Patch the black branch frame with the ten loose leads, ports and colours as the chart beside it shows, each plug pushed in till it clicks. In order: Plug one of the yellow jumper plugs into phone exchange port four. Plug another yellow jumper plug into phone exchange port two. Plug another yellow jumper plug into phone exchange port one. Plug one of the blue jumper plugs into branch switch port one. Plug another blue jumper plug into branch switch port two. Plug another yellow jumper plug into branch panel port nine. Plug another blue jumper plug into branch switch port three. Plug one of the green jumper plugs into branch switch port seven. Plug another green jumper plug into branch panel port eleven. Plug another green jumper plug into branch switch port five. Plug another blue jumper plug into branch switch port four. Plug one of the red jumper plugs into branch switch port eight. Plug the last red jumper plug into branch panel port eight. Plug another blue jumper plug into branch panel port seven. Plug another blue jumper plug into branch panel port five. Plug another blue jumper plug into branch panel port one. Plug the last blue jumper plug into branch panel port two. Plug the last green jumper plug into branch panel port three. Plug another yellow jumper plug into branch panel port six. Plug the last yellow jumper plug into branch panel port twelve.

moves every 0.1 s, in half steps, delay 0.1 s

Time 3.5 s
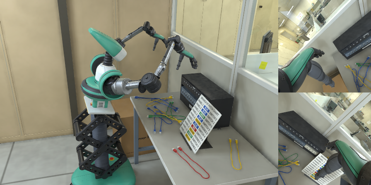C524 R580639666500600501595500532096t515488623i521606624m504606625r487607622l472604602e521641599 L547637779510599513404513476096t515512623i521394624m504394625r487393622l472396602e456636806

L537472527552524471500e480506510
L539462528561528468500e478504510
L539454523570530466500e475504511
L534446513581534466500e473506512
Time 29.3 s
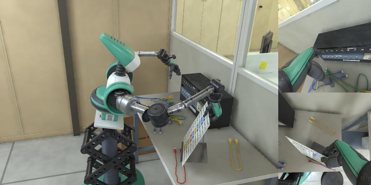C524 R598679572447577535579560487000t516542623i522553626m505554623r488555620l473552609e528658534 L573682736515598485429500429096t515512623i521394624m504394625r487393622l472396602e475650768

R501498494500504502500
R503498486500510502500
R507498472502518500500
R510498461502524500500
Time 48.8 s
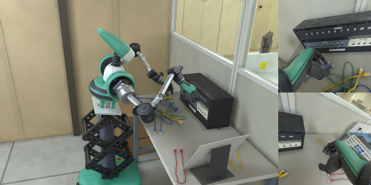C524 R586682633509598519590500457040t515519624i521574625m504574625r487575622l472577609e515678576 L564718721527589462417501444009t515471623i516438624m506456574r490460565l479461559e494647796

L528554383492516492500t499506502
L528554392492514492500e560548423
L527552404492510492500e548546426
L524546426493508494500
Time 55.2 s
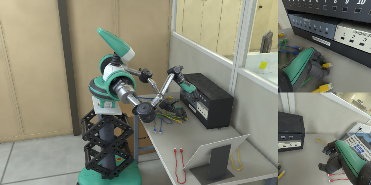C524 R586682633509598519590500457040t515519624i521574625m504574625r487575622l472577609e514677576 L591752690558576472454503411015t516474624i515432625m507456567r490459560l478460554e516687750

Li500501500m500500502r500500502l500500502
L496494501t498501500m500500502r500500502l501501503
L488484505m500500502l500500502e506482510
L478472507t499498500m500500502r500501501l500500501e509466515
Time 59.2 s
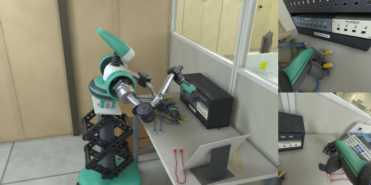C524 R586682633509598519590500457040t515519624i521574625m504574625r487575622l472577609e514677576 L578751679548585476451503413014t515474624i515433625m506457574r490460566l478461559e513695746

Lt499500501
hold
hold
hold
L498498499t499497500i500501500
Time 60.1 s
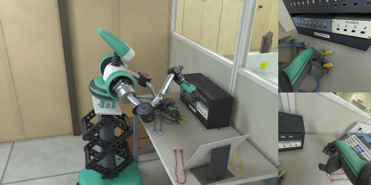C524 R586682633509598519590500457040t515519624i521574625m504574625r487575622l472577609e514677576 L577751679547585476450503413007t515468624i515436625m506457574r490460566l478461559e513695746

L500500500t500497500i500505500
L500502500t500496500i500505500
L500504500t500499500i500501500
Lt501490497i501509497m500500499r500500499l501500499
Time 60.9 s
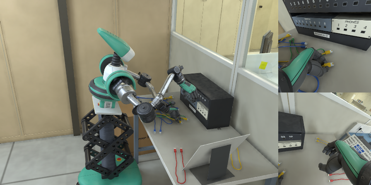C524 R586682633509598519590500457040t515519624i521574625m504574625r487575622l472577609e514677576 L577751679547585476450503413000t515463624i521441626m507457571r490460563l479461557e513695746

Li496524489m500500497l501499498
Lt507479492m500500497r500500497l500499498
Lt508479492m500500497r500500497l500500498
hold
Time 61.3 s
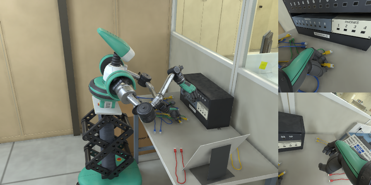C524 R586682633509598519590500457040t515519624i521574625m504574625r487575622l472577609e514677576 L577751679547585476450503413000t512462623i520441626m506457568r490460560l479460554e513695746

L500498500t509478491i500524489m500500497r500499497l500499498
L500490500
L498476501
L495456505501500498500i502523490m500499498r499499499l500499499
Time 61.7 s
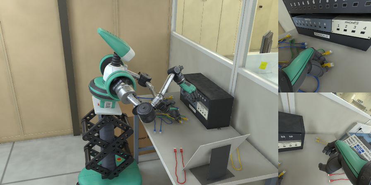C524 R586682633509598519590500457040t515519624i521574625m504574625r487575622l472577609e514677576 L577750679547585476450503413000t515463624i517441626m506457564r490459557l479459552e513695746

L490436514497500495500
L480416528494500492500e516440548
L470402542492500490500m500499500r500499499e521406563
L461394554489500487500e514382572
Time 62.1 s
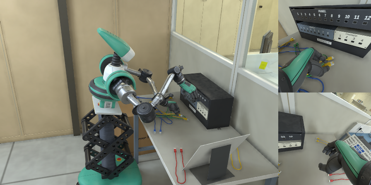C524 R586682633509598519590500457040t515519624i521574625m504574625r487575622l472577609e514677576 L574736683551582474450503413000t518464624i518441626m506456563r490458556l478458551e515688753

L453392562487498486500e498390580
L450388565488498484500e483386580
L450386565488500484500e470388577
L452386566488500484500e457408578
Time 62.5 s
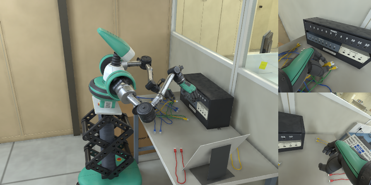C524 R586682633509598519590500457040t515519624i521574625m504574625r487575622l472577609e514677576 L565713696560573467451501413001t518464624i518441626m506455563r490458556l478458551e515665769

L460386560486500484500
L482382547486500482500
L502376533486500482500
L512364526486498482500
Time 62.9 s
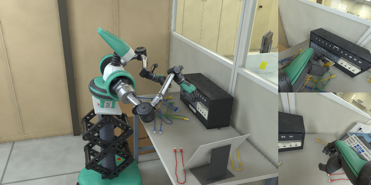C524 R586682634509598519590500457040t515519624i521574625m504574625r487575622l472577609e514677576 L559688707568562460451498413001t518464624i518441626m506455563r490458556l478458551e506650784

L509354529486498482500
L499346535485500479500
L487344542485500479500
L473346549485500479500t502477491i502524489r500499500
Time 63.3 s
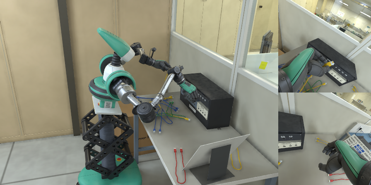C524 R586682633509598519590500457040t515519624i521574625m504574625r487575622l472577609e514677576 L561658713576547455451496413001t518464624i518441626m506455563r490458556l478458551e496642793

L464354551487500480500e432472540
L454368548487500480500e434476532
L451380543486500482500
L450396534486500482500
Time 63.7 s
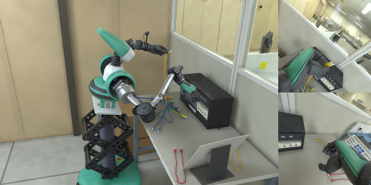C524 R586682633509598519590500457040t515519624i521574625m504574625r487575622l472577609e514677576 L553628723581532451450494413001t517464624i519441626m506455563r490457556l478458551e482637801

L451410529486500482500
L454422525486500482500
L459428522488500482500
L466436518489500485500
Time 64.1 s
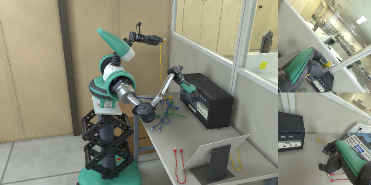C524 R586682633509598519590500457040t515519624i521574625m504574625r487575622l472577609e514677576 L544609729584516449449491414001t517464624i519441626m506455563r490457556l478458551e473635805

L476446514491500487500t505477490i501524489
L487456509492500490500
L495470505
Li504522490
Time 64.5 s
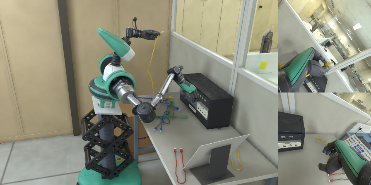C524 R586682633509598519590500457040t515519624i521574625m504574625r487575622l472577609e514677576 L539598732585506448449491415001t519464624i516441625m507455563r490457556l478458551e470635806

L500496500
Lt501478491i504523490
Li500525488
hold
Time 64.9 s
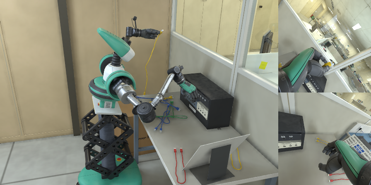C524 R586682633509598519590500457040t515519624i521574625m504574625r487575622l472577609e514677576 L539597732585506448449491415001t519463624i515441625m507455563r490457556l478458551e470634806

Li504523490
hold
hold
Lt501478491i499525488
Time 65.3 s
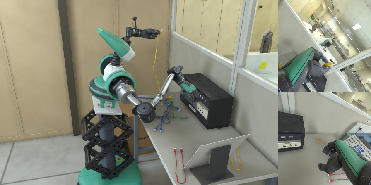C524 R586682633509598519590500457040t515519624i521574625m504574625r487575622l472577609e514677576 L539597732585506448449491415000t518463624i522441626m507455563r490457556l478458551e470634806

hold
Lt505478491
hold
Lt507478491i502524489
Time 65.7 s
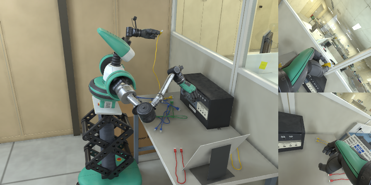C524 R586682633509598519590500457040t515519624i521574625m504574625r487575622l472577609e514677576 L539597732585506448449491415000t516463624i518441626m507455563r490457556l478458551e470634806

hold
hold
hold
Lt500477491i504523490
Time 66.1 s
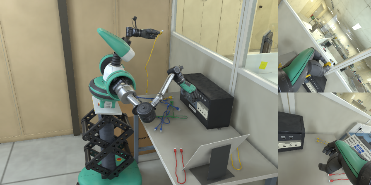C524 R586682633509598519590500457040t515519624i521574625m504574625r487575622l472577609e514677576 L539597732585506448449491415001t520464624i516441625m507455563r490457556l478458551e470634806

hold
hold
hold
hold
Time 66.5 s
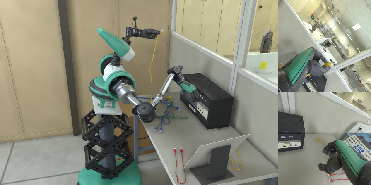C524 R586682633509598519590500457040t515519624i521574625m504574625r487575622l472577609e514677576 L539597732585506448449491415001t518464624i519441626m507455563r490457556l478458551e470634806

hold
hold
hold
Li501524489
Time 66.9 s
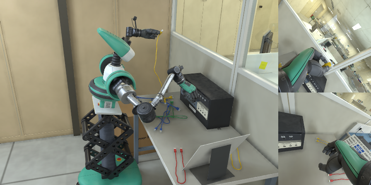C524 R586682633509598519590500457040t515519624i521574625m504574625r487575622l472577609e514677576 L539597732585506448449491415001t517464624i519441626m507455563r490457556l478458551e470634806

hold
hold
hold
hold
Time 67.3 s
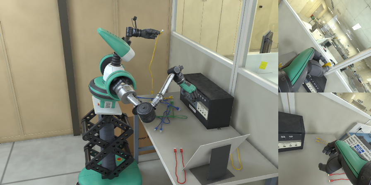C524 R586682633509598519590500457040t515519624i521574625m504574625r487575622l472577609e514677576 L539597732585506448449491415001t517464624i517441625m507455563r490457556l478458551e470634806

hold
hold
hold
hold
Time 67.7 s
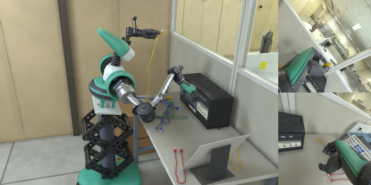C524 R586682633509598519590500457040t515519624i521574625m504574625r487575622l472577609e514677576 L539597732585506448449491415001t517464624i517441625m507455563r490457556l478458551e470634806

hold
hold
hold
hold
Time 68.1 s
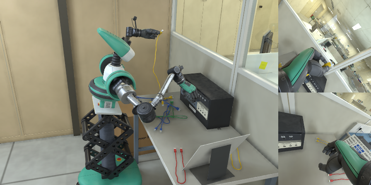C524 R586682633509598519590500457040t515519624i521574625m504574625r487575622l472577609e514677576 L539597732585506448449491415001t517464624i517441625m507455563r490457556l478458551e470634806

hold
hold
hold
hold
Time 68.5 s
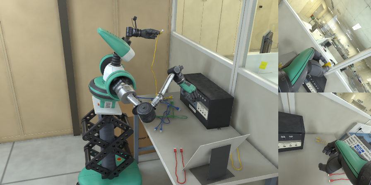C524 R586682633509598519590500457040t515519624i521574625m504574625r487575622l472577609e514677576 L539597732585506448449491415001t517464624i517441625m507455563r490457556l478458551e470634806

hold
hold
hold
hold
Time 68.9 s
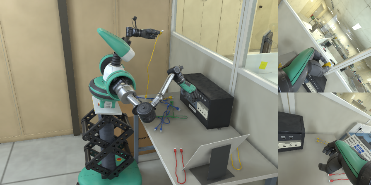C524 R586682633509598519590500457040t515519624i521574625m504574625r487575622l472577609e514677576 L539597732585506448449491415001t517464624i517441625m507455563r490457556l478458551e470634806

L502498501501504502500
L508498502506512508500
L519496505513522514500e487512511
L530496506518530517500
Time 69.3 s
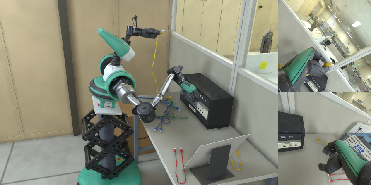C524 R586682633509598519590500457040t515519624i521574625m504574625r487575622l472577609e514677576 L540597731582511444444491417001t517464624i517441625m507455563r490457556l478458551e470635806

L544496507524538521500
L552500505527544524500
L553506503527544522500
L545510503525538517500
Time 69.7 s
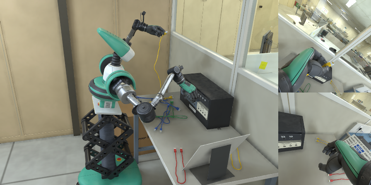C524 R586682634509598519590500457040t515519624i521574625m504574625r487575622l472577609e514677576 L549598732560533427425493435001t517464624i517441625m507455563r490457556l478458551e471637807

L531512502520526511500
L516512500513516507500
L506508500505508503500
hold
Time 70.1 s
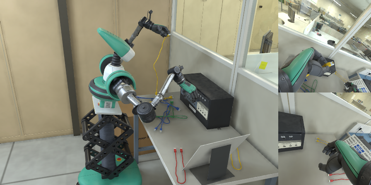C524 R586682633509598519590500457040t515519624i521574625m504574625r487575622l472577609e514677576 L554601732544547423415494448001t517464624i517441625m507455563r490457556l478458551e476638805

L499500502501500498500
hold
hold
hold
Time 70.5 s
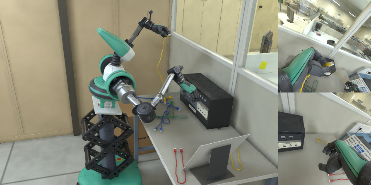C524 R586682633509598519590500457040t515519624i521574625m504574625r487575622l472577609e514677576 L554602732544546423414495448001t517464624i517441625m507455563r490457556l478458551e476639805

hold
L499500498
hold
hold
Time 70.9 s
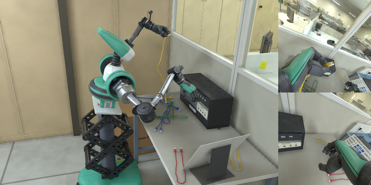C524 R586682633509598519590500457040t515519624i521574625m504574625r487575622l472577609e514677576 L554602732544546423415495448001t517464624i517441625m507455563r490457556l478458551e476639805

hold
B500500499
B500500493
B500500483
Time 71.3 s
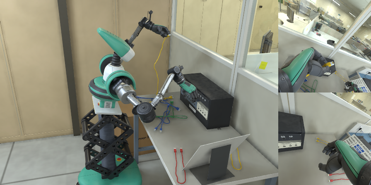C524 R586682633509598519590500457040t515519624i521574625m504574625r487575622l472577609e514677576 L554602732544546423414495449001t517464624i517441625m507455563r490457556l478458551e476639805

B500500472
B500500461
B499500451
B499501442
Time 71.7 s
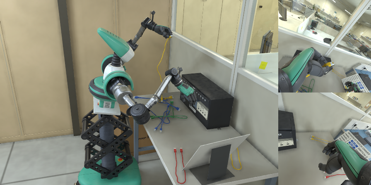C524 R581682621510598518586500449040t515519624i521574625m504574625r487575622l472577609e506677571 L558602722536546419410495457001t517464624i517441625m507455563r490457556l478458551e485639803

B500501434
L498498500 B500501427
B499500422
B499500419
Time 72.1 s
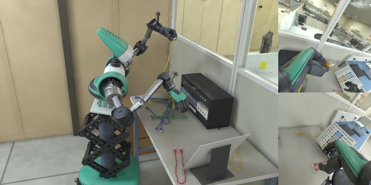C524 R565682596514598515575500433040t515519624i521574625m504574625r487575622l472577609e483677562 L563602700520546414403495475001t517464624i517441625m507455563r490457556l478458551e505639794

B500500417
B500501416
B499501418
B499501421
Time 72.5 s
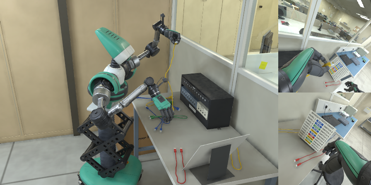C524 R540682571517598512557500418040t515519624i521574625m504574625r487575622l472577609e453677557 L562602672499547411400495498001t517464624i517441625m507455563r490457556l478458551e529639777

B499500425
B500500430
B500500438
B500501446
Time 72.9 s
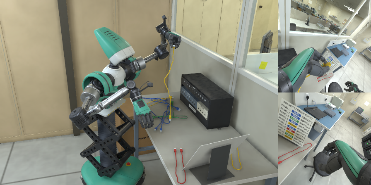C524 R514682554519598508538500408040t515519624i521574625m504574625r487575622l472577609e424677559 L556601648480547414402495519001t517464624i517441625m507455563r490457556l478458551e546639757

B499501456
B499500466
B500500477
B500500488
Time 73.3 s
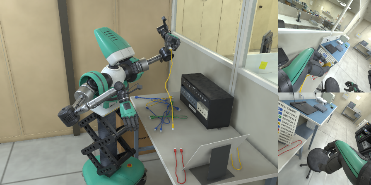C524 R497682547520598506527500404040t515519624i521574625m504574625r487575622l472577609e408677563 L551601636470546417405495531001t517464624i517441625m507455563r490457556l478458551e555639744

hold
hold
hold
hold
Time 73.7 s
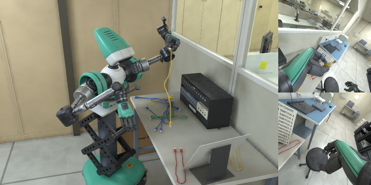C524 R496682546520598505526500403040t515519624i521574625m504574625r487575622l472577609e405677564 L551602634469546417405495532001t517464624i517441625m507455563r490457556l478458551e556639741

hold
hold
hold
hold
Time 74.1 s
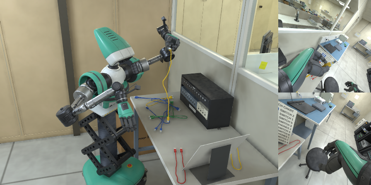C524 R496682546520598505526500403040t515519624i521574625m504574625r487575622l472577609e405677564 L551602634469546417405495532001t517464624i517441625m507455563r490457556l478458551e556639741

hold
hold
hold
hold
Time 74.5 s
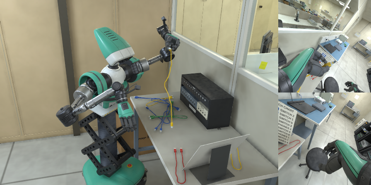C524 R496682546520598505526500403040t515519624i521574625m504574625r487575622l472577609e405677564 L551602634469546417405495532001t517464624i517441625m507455563r490457556l478458551e556639741

hold
hold
hold
hold
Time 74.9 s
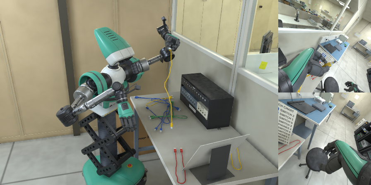C524 R496682546520598505526500403040t515519624i521574625m504574625r487575622l472577609e405677564 L551602634469546417405495532001t517464624i517441625m507455563r490457556l478458551e556639741

hold
hold
hold
hold
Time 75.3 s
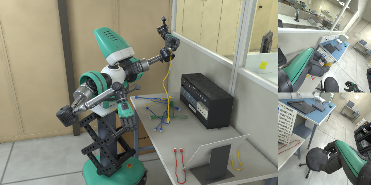C524 R496682546520598505526500403040t515519624i521574625m504574625r487575622l472577609e405677564 L551602634469546417405495532001t517464624i517441625m507455563r490457556l478458551e556639741

Lt502477491
hold
hold
hold
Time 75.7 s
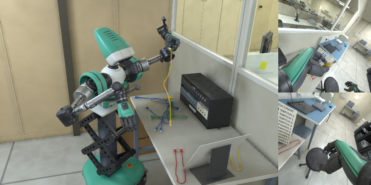C524 R496682546520598505526500403040t515519624i521574625m504574625r487575622l472577609e405677564 L551602634469546417405495532001t517464624i517441625m507455563r490457556l478458551e556639741

hold
hold
hold
hold
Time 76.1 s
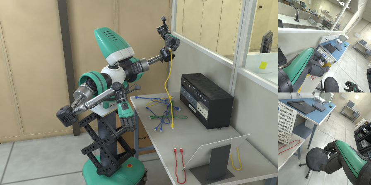C524 R496682546520598505526500403040t515519624i521574625m504574625r487575622l472577609e405677564 L551602634469546417405495532001t516464624i517441625m507455563r490457556l478458551e556639741

hold
hold
hold
hold
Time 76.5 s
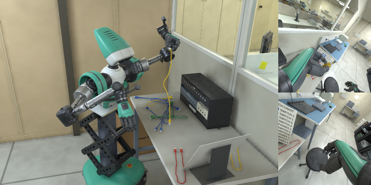C524 R496682546520598505526500403040t515519624i521574625m504574625r487575622l472577609e405677564 L551602634469546417405495532001t516464624i517441625m507455563r490457556l478458551e556639741

hold
hold
L504498499500494500500
L512498496500486500500
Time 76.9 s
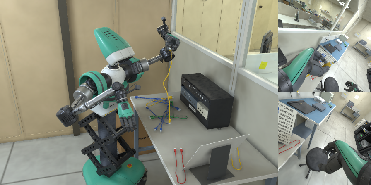C524 R496682546520598505526500403040t515519624i521574625m504574625r487575622l472577609e405677564 L551602634469546417405495532001t516464624i517441625m507455563r490457556l478458551e556639741

L536500489500476500500
L564500479500470500500
L600500469500464500500
L627500462500460500500
